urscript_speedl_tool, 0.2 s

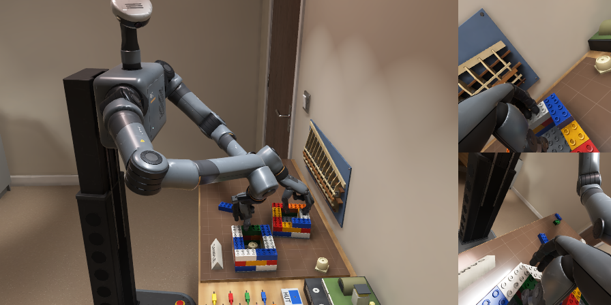R 56 719 1083, -1 100 0, -34 0 94, 42, tips 16 18 123, 26 76 125, 6 76 124, -13 40 67. L 251 734 1182, 4 100 -2, -100 4 7, 43, tips 17 -17 124, 26 -76 124, 6 -77 123, -13 -41 67. Base. Camera 825, 1 40 92, 100 -2 0

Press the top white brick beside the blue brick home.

speedl(in_tool([0.000, 0.000, 0.000, 0.00, 0.00, 0.00]), a=5) # right
rq_move(144) # right
set_thumb([0.000, 0.000, 0.000]) # right
set_index([0.000, 0.000, 0.000]) # right
set_middle([0.000, 0.000, 0.000]) # right
set_ring([0.000, 0.000, 0.000]) # right
speedl(in_tool([0.003, 0.001, 0.017, 0.00, 0.00, 0.00]), a=5) # left
rq_move(142) # left
set_thumb([0.000, 0.000, 0.000]) # left
set_index([0.000, 0.000, 0.000]) # left
set_middle([0.000, -0.005, 0.004]) # left
set_ring([0.000, 0.000, 0.000]) # left
set_base([0.000, 0.000, 0.00])
